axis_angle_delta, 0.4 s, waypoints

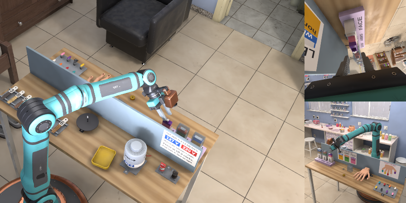R 624 -353 174, -1 -68 -73, 100 -1 0, 36. Base. Camera -483 -758 1583, 61 27 -75, 53 -84 13

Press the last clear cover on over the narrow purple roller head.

position: 0.7 15.2 -1.3; rotation: 0.66 -0.01 -0.75 5.1; gripper: 5.8
base: 0.0 0.0 0.0
